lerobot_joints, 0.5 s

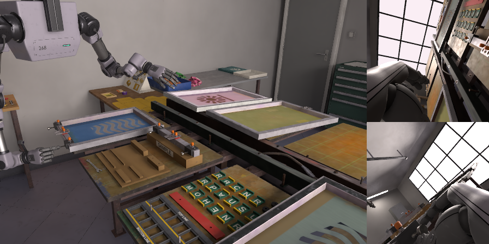R joints -27 6 43 152 -91 -93, 90 -87 11, 37 93 0, 88 -35 32, 5, tips 15 32 125, 22 60 127, 5 44 74, -11 40 66, -27 38 59. L joints -24 35 132 -11 -51 4, 427 413 282, 42 53 -74, -90 36 -26, 96, tips 15 12 123, 26 -105 124, 5 -106 125, -16 -106 122, -40 -102 103. Torso joints 707. Base. Camera 1378 -776 668, -54 76 -36, 81 58 0
{"right_j1.pos": -27.3, "right_j2.pos": 6.2, "right_j3.pos": 42.6, "right_j4.pos": 151.8, "right_j5.pos": -90.6, "right_j6.pos": -92.9, "right_grip.pos": 5, "right_thumb_x.pos": 14.5, "right_thumb_y.pos": 32.4, "right_thumb_z.pos": 125.3, "right_index_x.pos": 21.6, "right_index_y.pos": 60.2, "right_index_z.pos": 126.9, "right_middle_x.pos": 5.0, "right_middle_y.pos": 43.6, "right_middle_z.pos": 73.9, "right_ring_x.pos": -11.3, "right_ring_y.pos": 39.6, "right_ring_z.pos": 65.9, "right_little_x.pos": -27.1, "right_little_y.pos": 37.8, "right_little_z.pos": 59.2, "left_j1.pos": -23.9, "left_j2.pos": 35.0, "left_j3.pos": 132.2, "left_j4.pos": -10.6, "left_j5.pos": -51.4, "left_j6.pos": 3.7, "left_grip.pos": 100, "left_thumb_x.pos": 15.0, "left_thumb_y.pos": 12.0, "left_thumb_z.pos": 123.1, "left_index_x.pos": 25.9, "left_index_y.pos": -105.4, "left_index_z.pos": 124.4, "left_middle_x.pos": 5.0, "left_middle_y.pos": -106.2, "left_middle_z.pos": 125.3, "left_ring_x.pos": -16.1, "left_ring_y.pos": -106.3, "left_ring_z.pos": 121.7, "left_little_x.pos": -39.7, "left_little_y.pos": -102.0, "left_little_z.pos": 103.2, "t1.pos": 706.8, "forward.pos": 0.0, "left.pos": 0.0, "turn_left.pos": 0.0}

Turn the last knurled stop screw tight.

{"right_j1.pos": -43.3, "right_j2.pos": 6.6, "right_j3.pos": 73.1, "right_j4.pos": 145.2, "right_j5.pos": -57.5, "right_j6.pos": -55.4, "right_grip.pos": 0, "right_thumb_x.pos": 16.1, "right_thumb_y.pos": 41.9, "right_thumb_z.pos": 121.7, "right_index_x.pos": 20.5, "right_index_y.pos": 50.6, "right_index_z.pos": 122.5, "right_middle_x.pos": 5.0, "right_middle_y.pos": 43.7, "right_middle_z.pos": 68.8, "right_ring_x.pos": -11.4, "right_ring_y.pos": 40.0, "right_ring_z.pos": 60.8, "right_little_x.pos": -27.1, "right_little_y.pos": 37.8, "right_little_z.pos": 56.2, "left_j1.pos": -23.9, "left_j2.pos": 35.0, "left_j3.pos": 132.2, "left_j4.pos": -10.5, "left_j5.pos": -51.5, "left_j6.pos": 3.8, "left_grip.pos": 100, "left_thumb_x.pos": 15.0, "left_thumb_y.pos": 12.0, "left_thumb_z.pos": 123.1, "left_index_x.pos": 25.9, "left_index_y.pos": -105.4, "left_index_z.pos": 124.4, "left_middle_x.pos": 5.0, "left_middle_y.pos": -106.2, "left_middle_z.pos": 125.3, "left_ring_x.pos": -16.1, "left_ring_y.pos": -106.3, "left_ring_z.pos": 121.7, "left_little_x.pos": -39.7, "left_little_y.pos": -102.0, "left_little_z.pos": 103.2, "t1.pos": 706.7, "forward.pos": 0.0, "left.pos": 0.0, "turn_left.pos": 0.0}
